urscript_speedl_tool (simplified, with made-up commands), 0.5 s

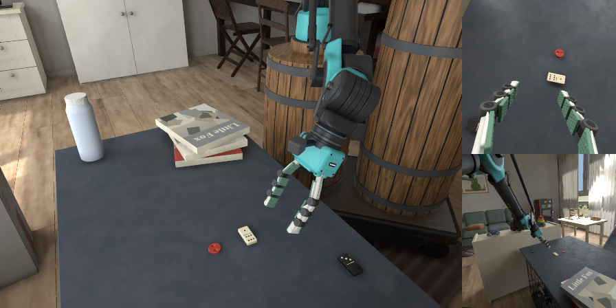R 93 442 489, -45 87 -21, -43 0 90, 73. Camera 545, -1 53 85, 100 3 0

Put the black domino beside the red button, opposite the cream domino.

speedl(in_tool([-0.133, -0.162, -0.075, 0.00, 0.23, -0.01]), a=5)
rq_move(93)
